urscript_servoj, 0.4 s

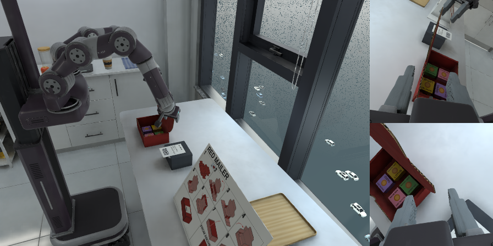R joints 16 46 18 93 -106 -40 48, 523 -177 205, 30 56 -77, 79 -60 -12, 50. L joints 22 66 15 60 -119 -84 50, 536 173 244, 3 -92 -38, -97 -13 22, 50. Torso joints 792. Base. Camera 226 -1199 838, 29 80 -53, 94 -33 1
servoj([0.2797, 0.7970, 0.3217, 1.6205, -1.8514, -0.7006, 0.8298]) # right
rq_move(120) # right
servoj([0.3850, 1.1478, 0.2677, 1.0526, -2.0806, -1.4674, 0.8671]) # left
rq_move(120) # left
set_torso([0.792])
set_base([0.000, 0.000, 0.0000])

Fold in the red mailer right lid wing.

servoj([0.2915, 1.1095, 0.1183, 1.2463, -2.3045, -1.1147, 0.9542]) # right
rq_move(119) # right
servoj([0.3129, 1.2761, 0.1824, 0.8930, -2.0681, -1.5767, 0.9283]) # left
set_base([0.000, 0.000, -0.0001])
